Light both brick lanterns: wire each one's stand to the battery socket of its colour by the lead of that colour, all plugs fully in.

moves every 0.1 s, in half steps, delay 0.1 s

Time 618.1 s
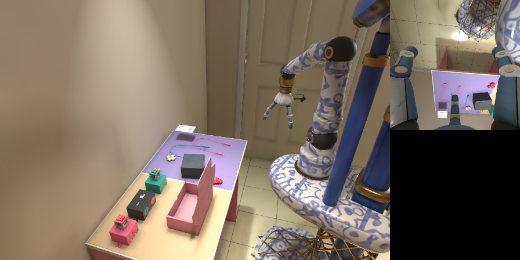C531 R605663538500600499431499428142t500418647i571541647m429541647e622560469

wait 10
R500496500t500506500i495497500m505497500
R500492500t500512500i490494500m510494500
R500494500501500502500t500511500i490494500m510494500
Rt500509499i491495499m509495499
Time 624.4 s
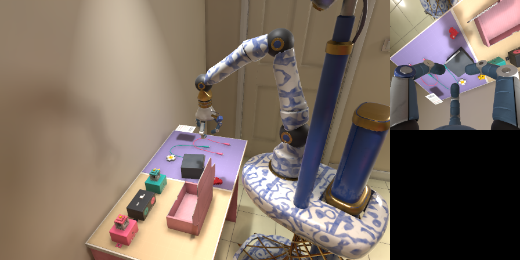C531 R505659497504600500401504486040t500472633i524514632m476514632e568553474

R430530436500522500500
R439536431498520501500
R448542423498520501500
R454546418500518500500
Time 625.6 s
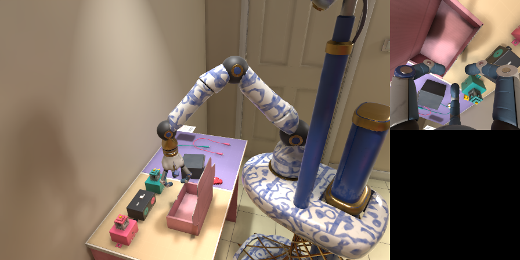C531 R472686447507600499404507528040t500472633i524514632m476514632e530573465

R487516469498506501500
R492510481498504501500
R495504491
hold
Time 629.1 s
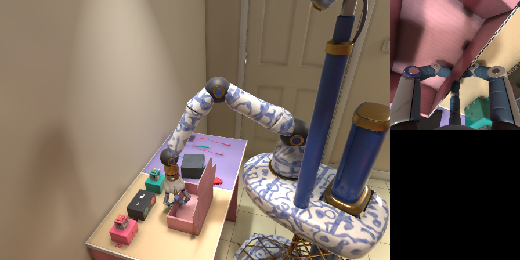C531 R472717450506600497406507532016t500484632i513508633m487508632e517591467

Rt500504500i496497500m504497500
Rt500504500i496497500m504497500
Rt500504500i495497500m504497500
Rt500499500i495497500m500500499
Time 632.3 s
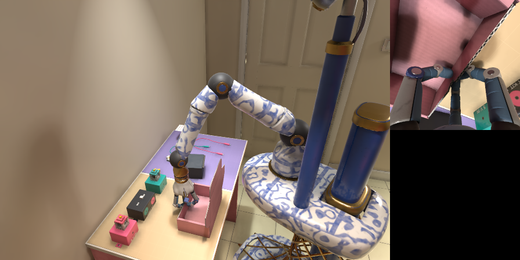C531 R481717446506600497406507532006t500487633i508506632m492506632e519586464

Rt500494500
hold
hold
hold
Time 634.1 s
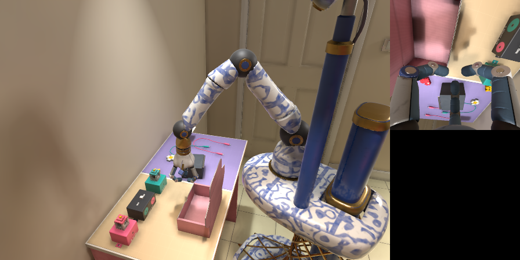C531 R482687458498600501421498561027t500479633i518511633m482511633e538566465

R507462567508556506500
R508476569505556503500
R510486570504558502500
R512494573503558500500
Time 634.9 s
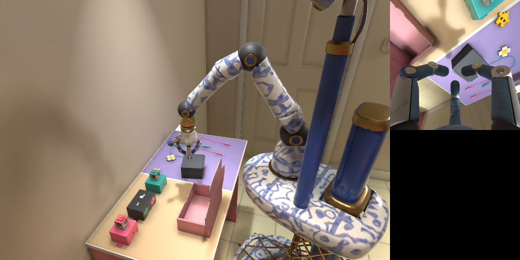C531 R486679489500600510497490599027t500479633i518511633m482511633e545561466

R511496575504556499500
R512498573503558500500
R513498575503558500500e488514526
R513502575503558497500
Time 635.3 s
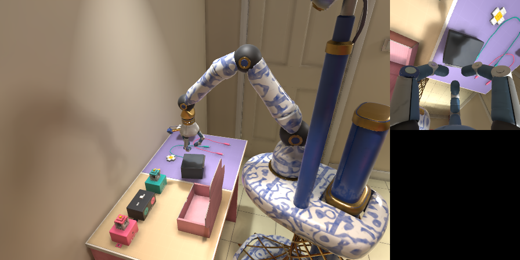C531 R489678505505599511540488591027t500479633i518511633m482511633e542564469

R515506576502558499500
R515512574503558500500
R519518573503558500500
R521524571502558499500
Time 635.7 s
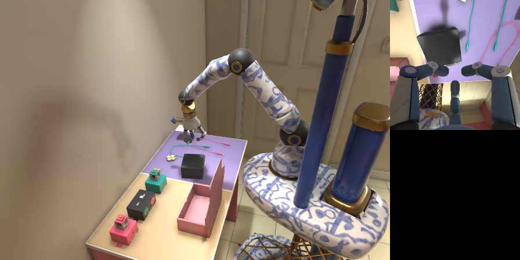C531 R492680521510599509575486564027t500479633i518511633m482511633e538568476

R521528571500556500500
R521530571500556500500
R522532573501558502500
R524534572501558502500
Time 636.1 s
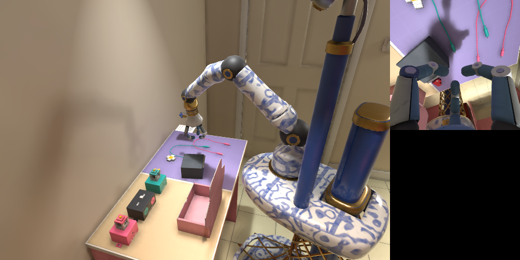C531 R497687537514599503596486526027t500479633i518511633m482511633e533577484

R525532570500556500500
R523530564500552500500
R521528559501548502500
R516522547501538502500
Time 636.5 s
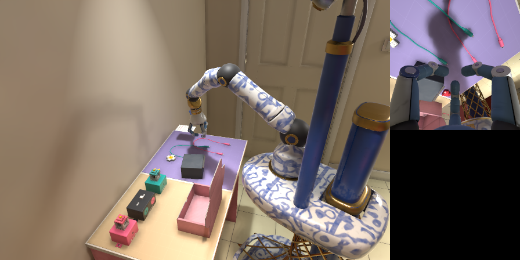C531 R502694552514599497598485485027t500479633i518511633m482511633e530587494

R514516538501530502500
R509512526501520502500
R506506516502512499500
R504502507502506499500
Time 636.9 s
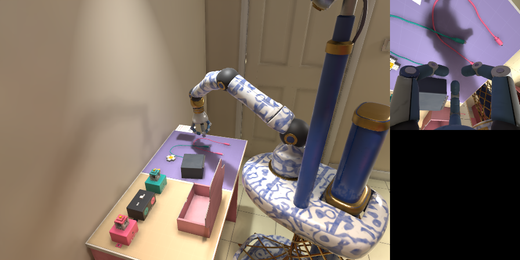C531 R504697559513599495593486465027t500479633i518511633m482511633e530593501

R500500503
hold
hold
Rt500512506
Rt500514502
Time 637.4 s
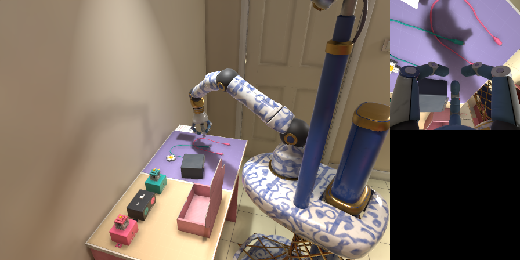C531 R504698560513599495592486463027t500479633i518511633m482511633e530594501

Rt500521493
Rt500523485
Rt500522484
Rt500520482
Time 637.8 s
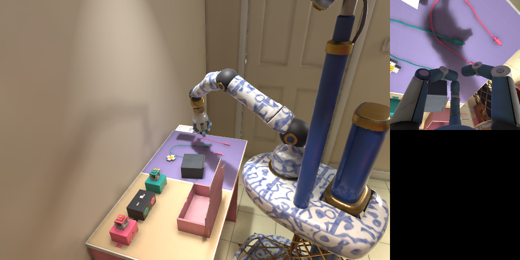C531 R504698560513599495592486463016t500505626i518511633m482511633e530594501

Rt500517480
Rt500513483
Rt500508490
hold
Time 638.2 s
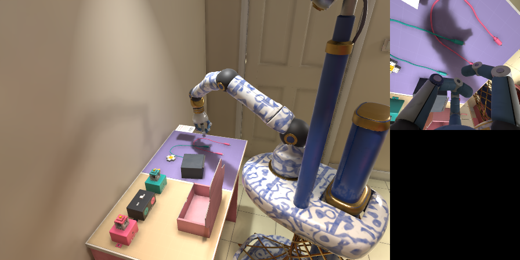C531 R504698560513599495592486463029t500525606i518511633m482511633e530594501

hold
R501508504t500501500
R502518509499498498500t500500501
R503534516499496498500
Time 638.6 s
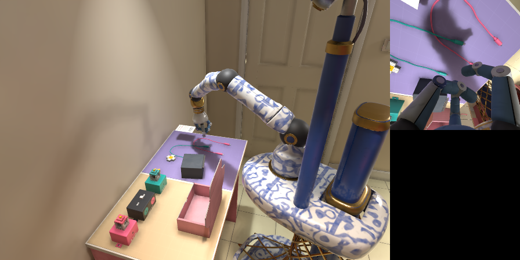C531 R504698560513599495592486463032t500528602i518511633m482511633e530595501

R505550522499494498500
R505556525499494498500
R504552523500494497500
R501540517500496497500
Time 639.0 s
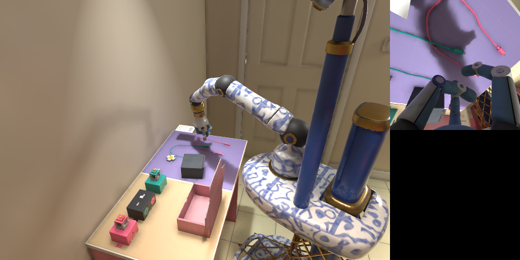C531 R505708564515599494593484467031t500528603i518511633m482511633e529604506

R502524512
R502512506
hold
R500500500500498500500
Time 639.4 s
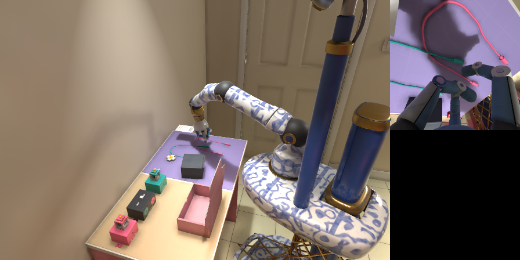C531 R506714567517598495593483469031t500528603i518511633m482511633e529610509

hold
hold
R497506500
R494516502
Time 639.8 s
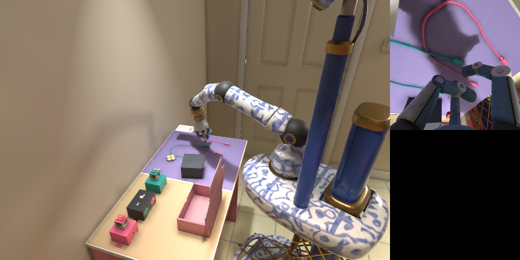C531 R506714567517598495594483470031t500528603i518511633m482511633e529611509

R490530506
R488540507
R490540506
R492534506
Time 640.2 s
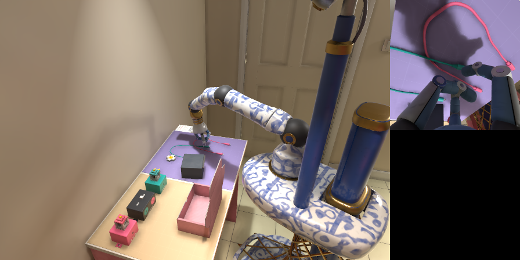C531 R504720568517598494594482470031t500528603i518511633m482511633e528617511

R495524504
R500514500
hold
hold
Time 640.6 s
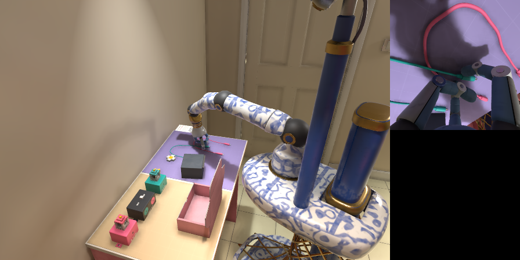C531 R503726569517598494594482470031t500528603i518511633m482511633e528623512

hold
Ri492495502m508495502
Ri489494498m511494498
Ri489493496m511493496
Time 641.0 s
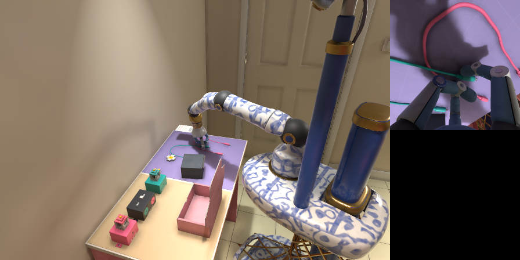C531 R503726569517598495594483470027t500528603i515509634m485509634e528623512

Ri488493493m513493493
Ri488493493m512493493
Ri487495492m513494492
Rt500500499m513496491
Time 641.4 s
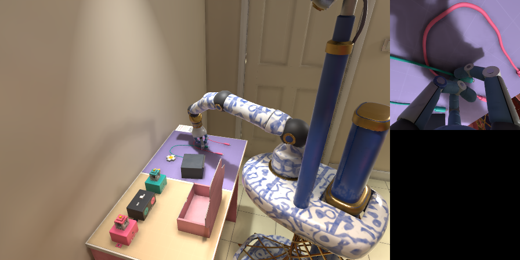C531 R503726569517598495594483470014t500528603i509501631m492501631e528623512

Rm513498491
Ri488499493
Rm513499492
hold
hold
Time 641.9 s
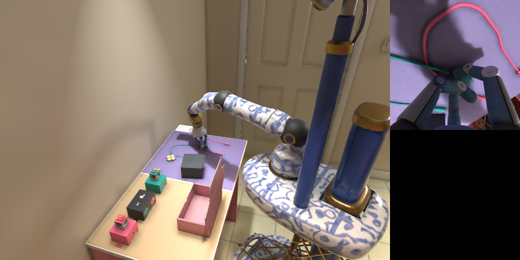C531 R503726569517598495594483470014t500528602i509500631m492500631e528623512

hold
R500494500500498500500
R502484499500496500500
R503472495500492500500
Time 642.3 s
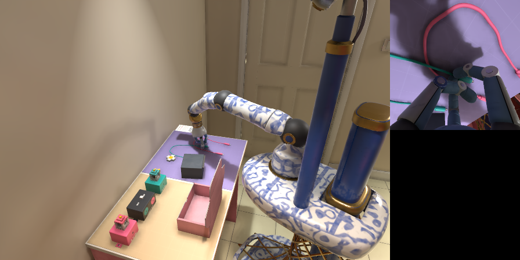C531 R503725569517598495594483471014t500528602i509500631m492500631e528622512

R505460493500488500500
R505448490500482500500
R505436488499474498500
R504424486500466497500
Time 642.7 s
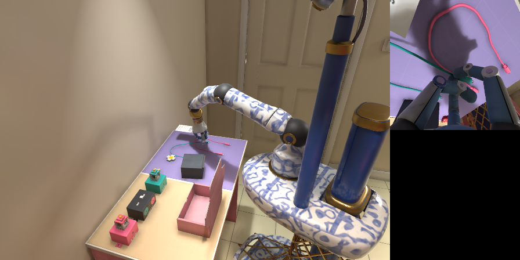C531 R504715567517599497597483482014t500528602i509500631m492500631e528613509

R503418485500462497500
R501416483499456498500
R501418483499452498500
R499420483500450497500
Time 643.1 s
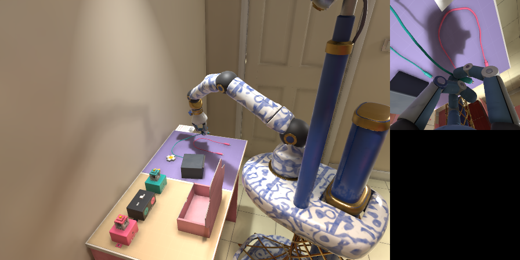C531 R504698564517598503598482512014t500528602i509500631m492500631e530597503

R497420484500448497500
R497420484500448497500e529442476
R497420484500448497500
R499420483500448497500
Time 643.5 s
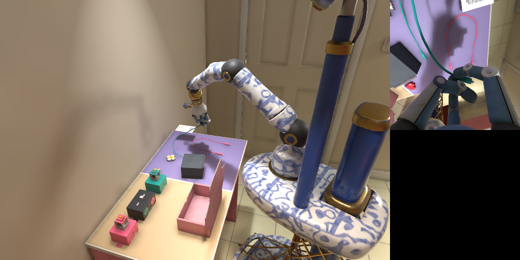C531 R503680561516598510585481549014t500528602i509500631m492500631e535583496

R499422483500448497500
R499422483500448497500
R496426480500448497500
R492430475502448499500
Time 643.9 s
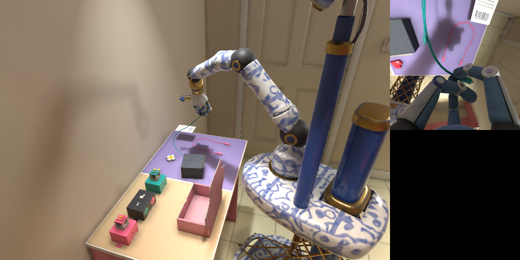C531 R503663557512598517559480578014t500528602i509500631m492500631e543572490

R490436469502448499500
R487444463502448499500
R484450459502446499500
R478454453502446499500
